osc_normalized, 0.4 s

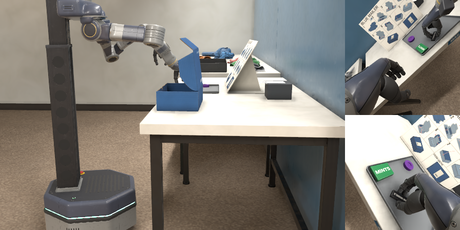R 530 -8 799, 0 0 -100, 97 23 0, 19, tips 15 29 125, 24 62 126, 6 63 125, -10 40 66, -21 39 60. L 447 258 910, 0 -1 -100, -91 42 0, 41, tips 15 -19 124, 21 -75 126, 4 -75 125, -13 -76 122, -27 -77 109. Base. Camera 199 -2081 1090, 13 97 -21, 99 -14 -1

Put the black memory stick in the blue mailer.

[0.000, 0.000, 0.000, 0.000, 0.000, 0.000, 0.99, 0.007, 0.076, -0.026, -0.006, -0.047, -0.017, 0.000, -0.043, -0.015, 0.000, 0.000, -0.025, 0.003, 0.003, -0.023, 0.000, 0.000, 0.000, 0.000, 0.000, 0.000, 0.14, 0.000, 0.000, 0.000, 0.000, 0.000, 0.000, 0.000, 0.000, 0.000, 0.000, 0.000, 0.000, 0.000, 0.000, 0.000, 0.000, 0.000, 0.000]
